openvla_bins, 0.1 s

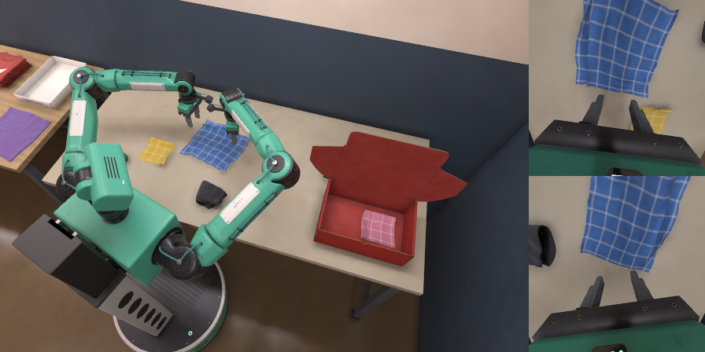R -124 -168 1378, -2 55 84, 6 -83 55, 50. L -308 -245 1423, -2 55 83, -42 75 -51, 48. Base. Camera 2019, 1 -54 -84

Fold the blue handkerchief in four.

127 131 128 128 134 138 115 127 131 128 128 128 128 114 128 128 128
